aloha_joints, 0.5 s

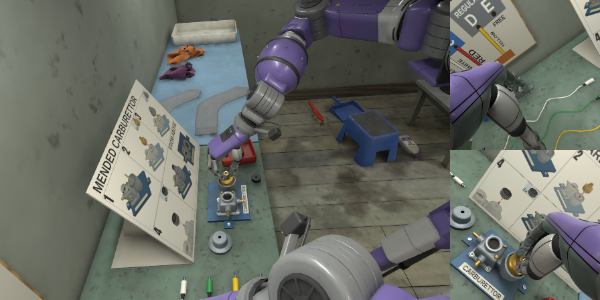R joints 109 55 -110 113 39 -50 70, 515 -182 86, 0 -1 -100, 98 19 0, 7, tips 15 34 124, 24 54 125, 6 58 125, -10 43 56. L joints 108 63 -86 114 55 -67 58, 537 237 200, 0 0 -100, -100 0 0, 96, tips 15 12 123, 21 -106 124, 4 -106 125, -13 -107 122. Torso joints 438. Camera 500 348 623, 2 -76 -65, -100 2 -6
[1.877, 1.100, -1.496, 1.991, 0.965, -1.168, 1.005, 1.00, 0.015, 0.012, 0.123, 0.021, -0.106, 0.124, 0.004, -0.106, 0.125, -0.013, -0.107, 0.122, 1.908, 0.965, -1.918, 1.971, 0.686, -0.867, 1.216, 0.07, 0.015, 0.034, 0.124, 0.024, 0.054, 0.125, 0.006, 0.058, 0.125, -0.010, 0.043, 0.056, 0.438]

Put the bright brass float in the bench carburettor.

[1.876, 1.100, -1.497, 1.990, 0.964, -1.167, 1.005, 1.00, 0.015, 0.012, 0.123, 0.021, -0.106, 0.124, 0.004, -0.106, 0.125, -0.013, -0.107, 0.122, 1.876, 0.954, -1.918, 1.952, 0.650, -0.853, 1.236, 0.00, 0.016, 0.046, 0.120, 0.022, 0.049, 0.123, 0.006, 0.051, 0.122, -0.010, 0.042, 0.056, 0.438]
